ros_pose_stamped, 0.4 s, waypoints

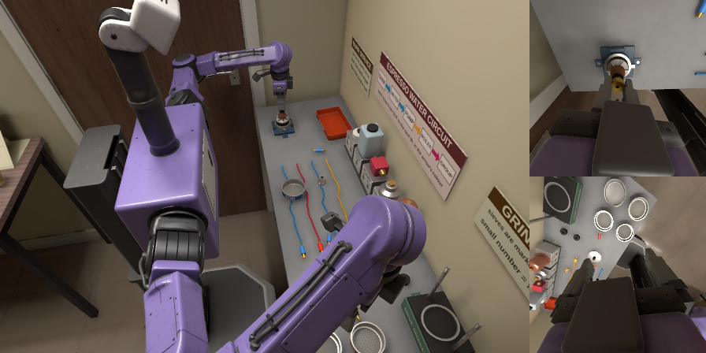R 400 -381 322, 0 0 -100, -77 -64 0, 94. L 380 489 120, 0 0 -100, -21 -98 0, 23. Base. Camera 259 -596 888, 1 68 -73, 99 -11 -9
right_pose: {position: {x: 0.3998, y: -0.3808, z: 0.3218}, orientation: {x: 0.906, y: -0.422, z: -0.001, w: 0.001}}
right_gripper: {position: 0.0940}
left_pose: {position: {x: 0.3801, y: 0.4895, z: 0.1199}, orientation: {x: -0.995, y: 0.104, z: 0.001, w: 0.001}}
left_gripper: {position: 0.0232}
base: {forward: 0.0000, left: 0.0000, turn_left: 0.000}

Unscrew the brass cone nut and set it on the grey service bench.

right_pose: {position: {x: 0.3991, y: -0.3809, z: 0.3220}, orientation: {x: 0.906, y: -0.422, z: 0.000, w: 0.000}}
left_pose: {position: {x: 0.3791, y: 0.4893, z: 0.1207}, orientation: {x: -0.900, y: -0.436, z: 0.002, w: 0.000}}
left_gripper: {position: 0.0164}
